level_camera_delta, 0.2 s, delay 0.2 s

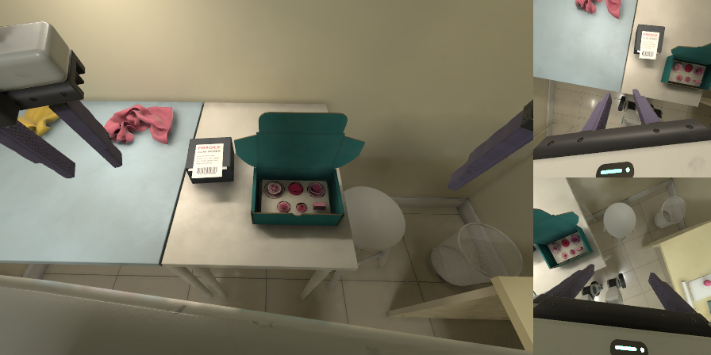R 304 247 133, 7 99 12, 84 0 -54, 128. L -243 253 203, -4 99 13, 95 0 30, 51. Base. Head 7 55. Camera 565, 0 82 57, 100 0 0

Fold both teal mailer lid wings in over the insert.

R496504511500502500460 L509504509499496500479 B500500500
